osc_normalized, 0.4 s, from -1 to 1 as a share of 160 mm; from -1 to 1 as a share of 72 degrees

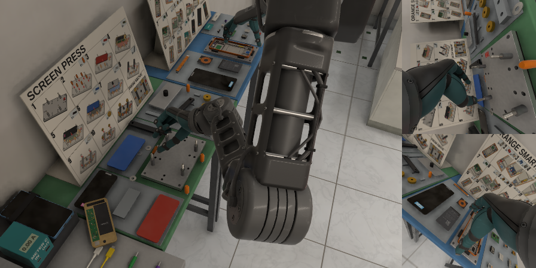R 158 -339 91, 0 0 -100, 100 0 0, 96, tips 15 -12 123, 21 106 124, 4 106 125, -13 107 122. L 315 168 76, 64 40 -65, -50 87 4, 24, tips 15 -19 125, 15 -74 126, 6 -43 74, -10 -40 66. Base. Camera 83 781 801, 13 -67 -73, -98 -21 2

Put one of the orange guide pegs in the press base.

[0.000, 0.000, 0.000, 0.000, 0.000, 0.000, -1.00, 0.000, 0.000, 0.000, 0.000, 0.000, 0.000, 0.000, 0.000, 0.000, 0.000, 0.000, 0.000, 0.054, -0.068, -0.031, -0.071, 0.259, -0.185, 0.40, 0.000, 0.000, 0.000, 0.000, 0.000, 0.000, 0.000, 0.000, 0.000, 0.000, 0.000, 0.000, 0.000, 0.000, 0.000]
